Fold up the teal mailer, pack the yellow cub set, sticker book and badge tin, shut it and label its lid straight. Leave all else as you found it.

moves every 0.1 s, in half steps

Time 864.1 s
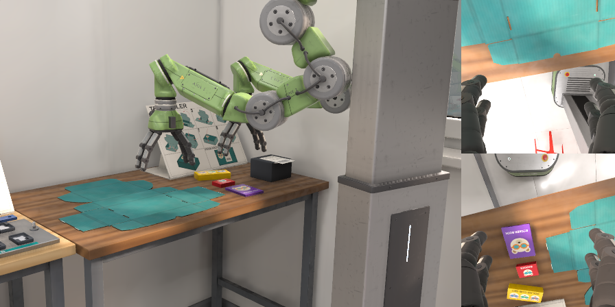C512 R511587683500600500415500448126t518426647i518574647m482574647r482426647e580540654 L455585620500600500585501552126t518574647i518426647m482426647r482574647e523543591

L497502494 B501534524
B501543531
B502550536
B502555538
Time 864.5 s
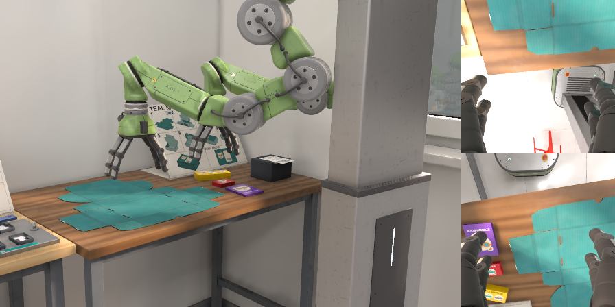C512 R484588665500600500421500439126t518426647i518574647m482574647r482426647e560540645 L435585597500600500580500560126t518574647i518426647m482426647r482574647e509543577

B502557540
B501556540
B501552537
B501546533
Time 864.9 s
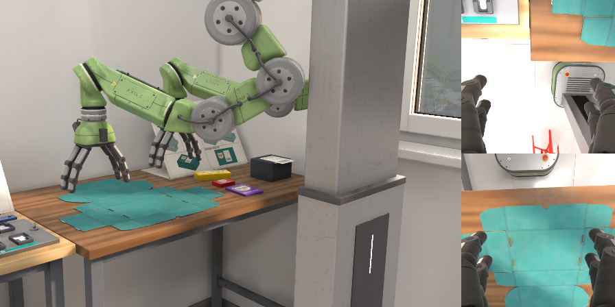C512 R460588644501600500427500432126t518426647i518574647m482574647r482426647e535540629 L418585571500600500573500568126t518574647i518426647m482426647r482574647e491543556

B501539528
B501529521
B501518513
hold
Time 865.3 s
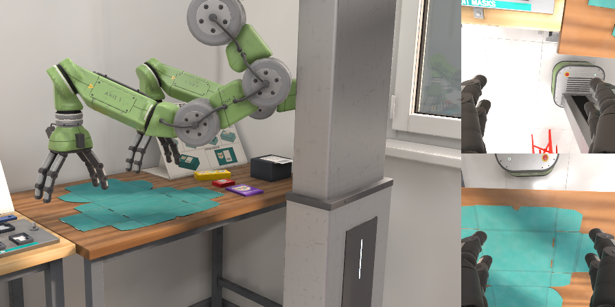C512 R445588628501600500432501427126t518426647i518574647m482574647r482426647e522540619 L408586552500600500569500573126t518574647i518426647m482426647r482574647e483543543

hold
hold
hold
hold
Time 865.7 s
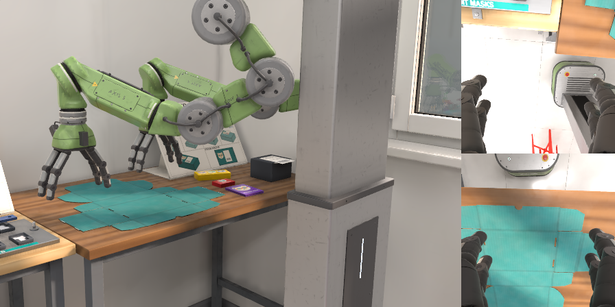C512 R447587630500600500432500427126t518426647i518574647m482574647r482426647e521540619 L410585554500600500569500573126t518574647i518426647m482426647r482574647e483543544

hold
hold
hold
hold
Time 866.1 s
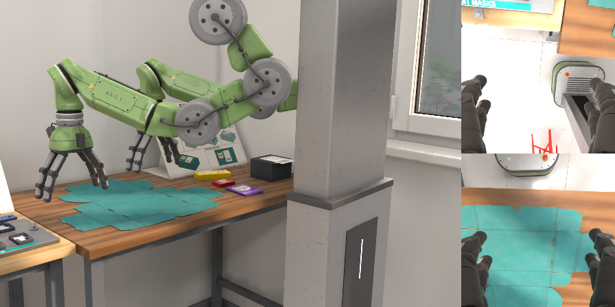C512 R446588628500600500432500427126t518426647i518574647m482574647r482426647e521540619 L409585553500600500569500573126t518574647i518426647m482426647r482574647e483543543

R504498511504496501500 L505498505500502500500t500499500i500501500m500501500r500499500
R493492554521482502500t500506500i500494500m500494500r500506500 L500502520502518502500t500495500i500505500m500505500r500495500
R483488599540466505500t500512500i500489500m500489500r500511500 L494508536505536503500
R479484624552456505500i500489500m500489500r500511500 L492510544505544505500t500495500i500505500m500505500r500495500
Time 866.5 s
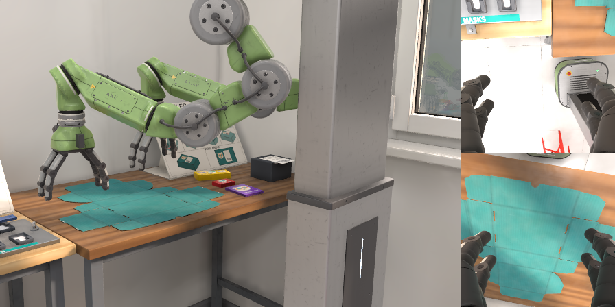C512 R444586640498599514441510420120t518432647i518568647m482568647r482432647e520539620 L408586557499600502577500563124t518570647i518430647m482430647r482570647e482545544

R481484631556454504500t500509499i500489499m500489499r500511499 L492512546505544505500t500496500i500504500m500504500r500496500
R483478631556454504500t500506500i500489500m500489500r500511500 L494510546505544505500t500498501i500506501m500506501r500494501
R484470627557454502500t500506500i500489500m500489500r500511500 L496510545505544505500t500487503i500522504m500522504r500478504
R485452621564452493500t500506500i500488500m500488500r500512500 L496510545505544505500t500499500i500501500m500501500r500499500
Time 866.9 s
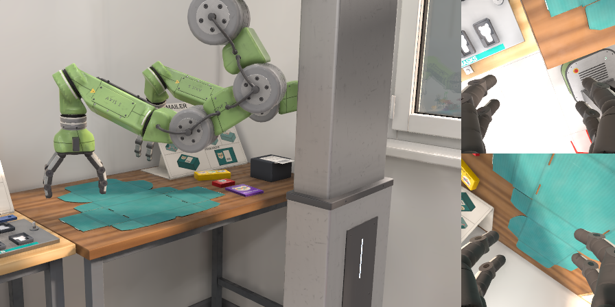C512 R438581671483584552473547416094t518443647i518553647m482553647r482447647e523542622 L406589568497600506595501531103t518561649i518443649m482443649r482557649e480548545

R488434614569450486500t500506500i500489500m500489500r500511500 L494510546505544505500t500491501i500513501m500513501r500487501
R487424608572450483500t500507500i500489500m500489500r500511500e511506502 L492510544505544505500t500506498i500489497m500489497r500511497e484522511
R486422602572452481500t500508500i500488500m500488500r500512500 L492510544505544507500
R485420586572456473500t500509500i500489500m500489500r500511500 L494510546505544507500
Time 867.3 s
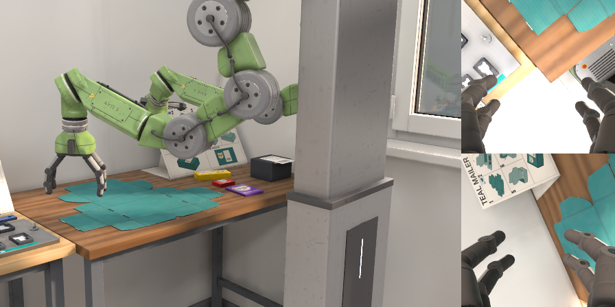C512 R434565694470554579508584446071t518452647i518540647m482540647r482460647e526544624 L404592578495599510600505499112t518565647i518437647m482437647r482563647e477552547

R484414568574458469500t500509500i500495500m500495500r500505500 L494510546503544508500
R483414552575460464500t500509500i500496500m500496500r500504500 L494510546503544508500
R483416542577462462500t500510500 L494510544504544509500
R479422532576464460500t500507499i500486497m500486497r500514497 L494510544504544509500
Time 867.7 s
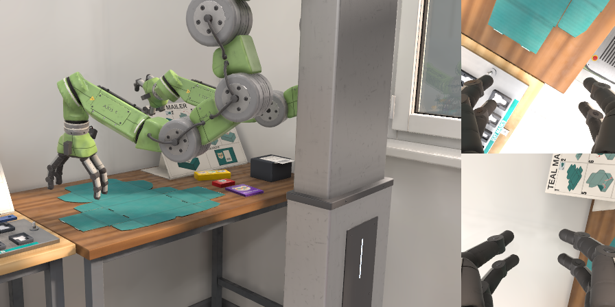C512 R429546705455519587541591502055t518463647i518534647m482534647r482466647e529546625 L402594588493599514594511467116t518566647i518434647m482434647r482566647e474554550

R478428522574466458500t500501500i500499500m500499500r500501500 L494510544504544509500
R475442509573470456500t500504499i500496499m500496499r500504499 L494510546502542512500
R471452499575474454500t500501500i500506501m500506501r500494501 L494510546502542512500
R470460493575474454500 L494510544502542512500
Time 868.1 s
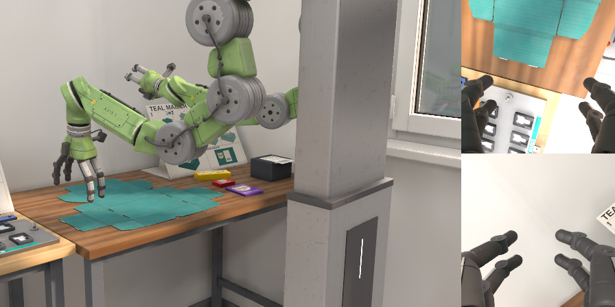C512 R424535706441494581559565548047t518467646i518530646m482530646r482470646e531548626 L400597597491598517580517443116t518566647i518434647m482434647r482566647e472557552

R472462491575476454500 L492510544502544512500
R471482485573478452500 L494510544502544512500
R472502481572478451500 L494508544502542512500
R474514480572480451500 L494510544502542512500
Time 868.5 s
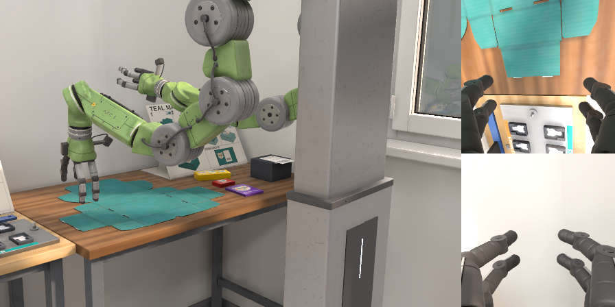C512 R415531702422479559560499580051t518466646i518534646m482534646r482466646e532550629 L398599607489597522553524419116t518566647i518434647m482434647r482566647e469558555

R474518480572480451500 L494510544502544514500
R476528480572480451500 L494510544500544514500
R481536483572480451500 L494510544500542514500
R488554488570480449500 L494510544500542514500
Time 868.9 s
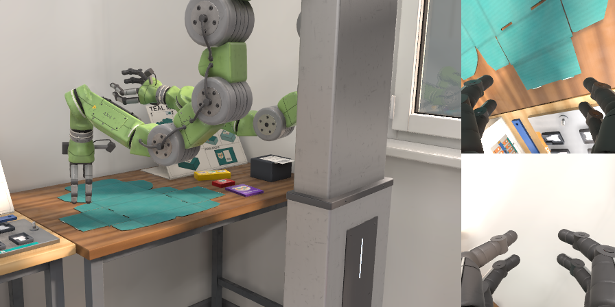C512 R410537699410483539542446573051t518466646i518534646m482534646r482466646e532557633 L396602616488596525527528408116t518566647i518434647m482434647r482566647e467559559

R497568492570480447500 L493510542501542516500
R501576494568478447500 L493508542501542516500
R503576495568478447500 L494508544501542516500
R516584501565476446500 L494510544501540516500
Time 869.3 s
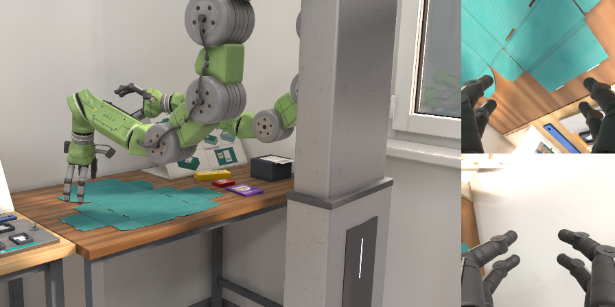C512 R410556697402508520499405531051t518466646i518534646m482534646r482466646e531560637 L394604627486594530490529405116t518566647i518434647m482434647r482566647e465559562

R532594509563474442500 L493512542499540518500
R546600516562472440500 L493510542499542518500
R553602521560472438500 L494508544499542518500
R559602524558472439500 L493508542499540518500
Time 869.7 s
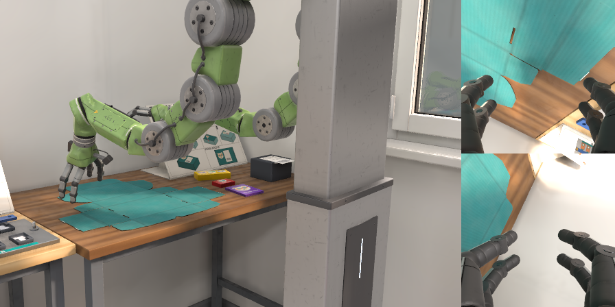C512 R419578701410542512456412483051t518466646i518534646m482534646r482466646e532559640 L392607636483593534458524412116t518566647i518434647m482434647r482566647e462559566

R567600525554472438500 L493510542499540518500
R582590528546470439500 L493510542499540518500
R597578533538470438500 L493512540499540518500
R604572534533470437500 L496520535499534516500
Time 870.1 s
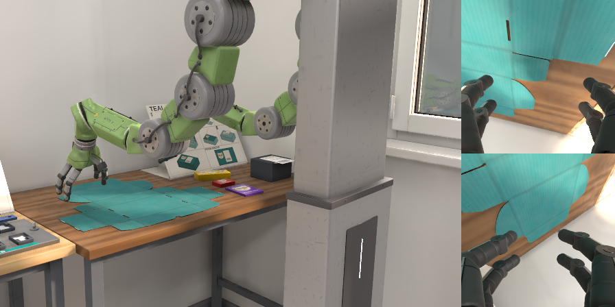C512 R438598707433573513433449446051t518466646i518534646m482534646r482466646e533558643 L390610645482591538432516428116t518566647i518434647m482434647r482566647e460558570

R601570533532472439500 L499530529500528514500
R588572529529474448500 L500534514501516508500
R573576522523480457500 L500534502501506504500
R544576508514490473500 L502534498
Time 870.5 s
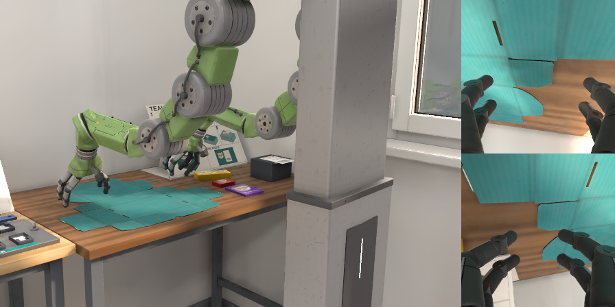C512 R456615714459589519433485428051t518466646i518534646m482534646r482466646e534559644 L389617648481590540424512436116t518566647i518434647m482434647r482566647e459558572

R516568499 L502532498
R504542497502500498500 L503522495
hold
hold
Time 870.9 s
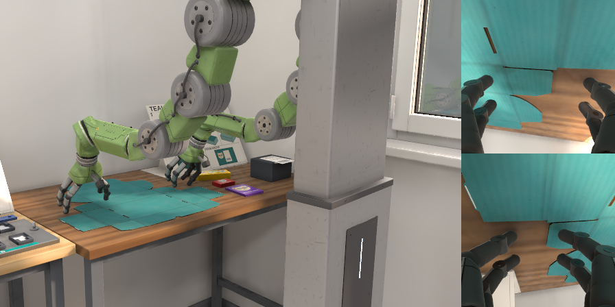C512 R457622714461590520433487427051t518466646i518534646m482534646r482466646e534560644 L389621648481590540424512436116t518566647i518434647m482434647r482566647e459559572

hold
hold
hold
R500496498 L502498498
L502496498
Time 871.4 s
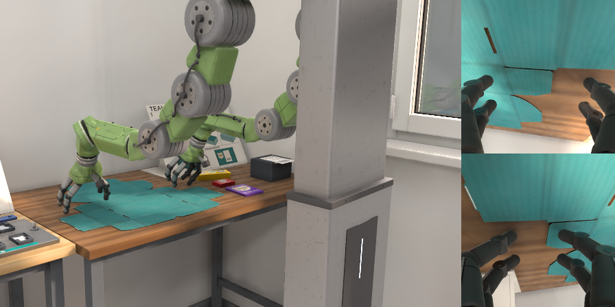C512 R457622713461590520433487427051t518466646i518534646m482534646r482466646e534560643 L390621648481590540424512436116t518566647i518434647m482434647r482566647e459559572

hold
R502498498
hold
R502500498
R502504498 L502504498
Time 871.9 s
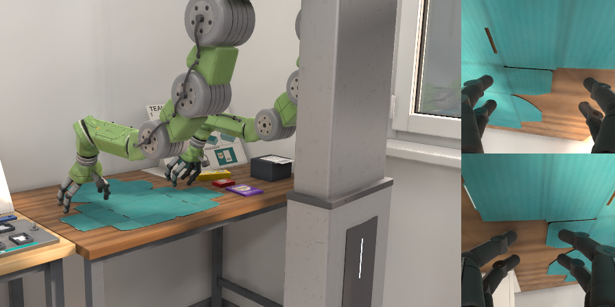C512 R457622713461590520433487427051t518466646i518534646m482534646r482466646e534560643 L390621648481590540424512436116t518566647i518434647m482434647r482566647e459559571

R502508498 L502508498
R502510498 L502510500
R502510498 L502510500
R502498498 L502496498
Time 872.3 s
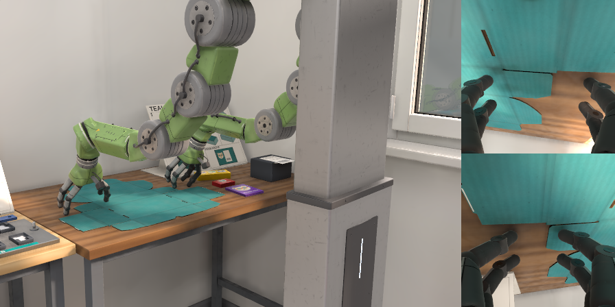C512 R457623713461590521433488427051t518467646i518534646m482534646r482466646e534560643 L390622648481590540424512436116t518566647i518434647m482434647r482566647e459559572

Rt500499501
hold
hold
hold
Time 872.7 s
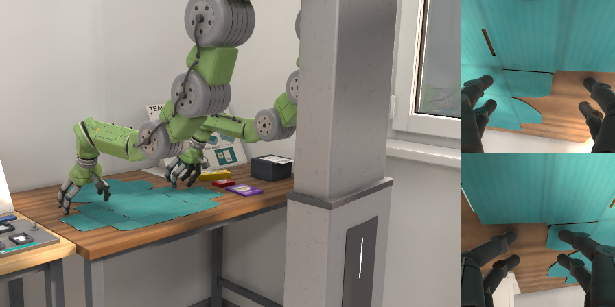C512 R457623713461590520433487427051t518466647i518534646m482534646r482466646e534560643 L390622648481590540424512436116t518566647i518434647m482434647r482566647e459559572

hold
R510500490 L508500490
R519502482 L515500481
R523502480 L518500478
